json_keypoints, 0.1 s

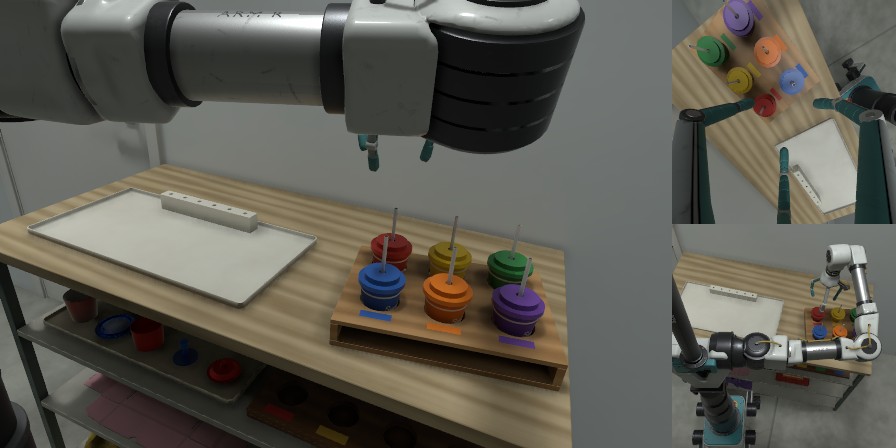R 368 -500 286, 0 1 -100, -31 95 1, 100, tips 0 -57 200, 49 28 199, -49 28 199. Base. Camera -289 -568 478, 88 19 -43, 23 -97 5
{"arm": {"points": [368.0, -501.3, 405.6, 386.9, -557.5, 285.2, 349.4, -443.4, 286.0], "thumb": [0.0, -56.9, 199.6], "index": [48.6, 28.5, 199.1], "middle": [-48.5, 28.4, 199.3]}, "base": [0.0, 0.0, 0.000]}

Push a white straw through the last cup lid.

{"done": true}
